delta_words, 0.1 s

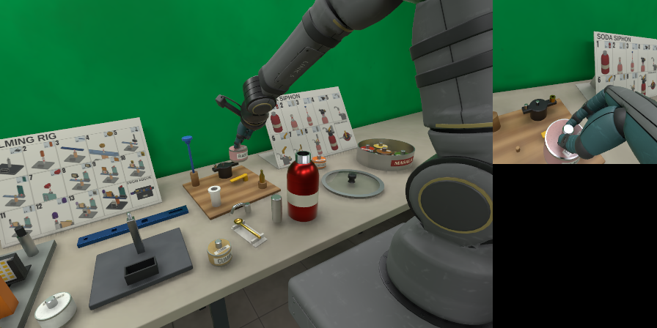R -41 220 654, -50 84 22, 39 0 92, 4, tips 13 27 104, 14 49 105, 6 38 53. Base. Camera 415, -3 40 92, 100 8 0

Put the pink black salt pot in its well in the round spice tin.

R right 66 away 29 cw 9 tipright 1 close 4t502511496i501490497m500500500 B500500500
